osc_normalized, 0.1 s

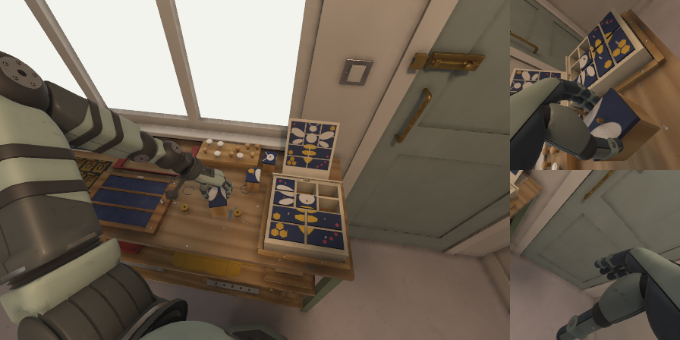R 429 -356 359, 0 0 -100, 100 0 0, 81, tips 13 -10 103, 18 89 104, 3 90 105, -11 90 102. L 415 306 176, 1 1 -100, -56 83 0, 49, tips 13 -9 105, 20 -71 105, 5 -70 105, -8 -36 48. Base. Head 26 49. Camera 124 36 728, 59 29 -75, 44 -90 0

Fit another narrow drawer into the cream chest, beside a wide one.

[0.000, 0.000, 0.000, 0.000, 0.000, 0.000, -1.00, 0.000, 0.000, 0.000, 0.000, 0.000, 0.000, 0.000, 0.000, 0.000, 0.000, 0.000, 0.000, 0.062, -0.117, -0.004, 0.004, -0.004, 0.116, 0.16, -0.006, 0.006, 0.000, 0.001, -0.006, 0.001, 0.001, -0.006, 0.006, 0.000, 0.000, 0.000, 0.000, 0.000, 0.000, 0.000, 0.000]
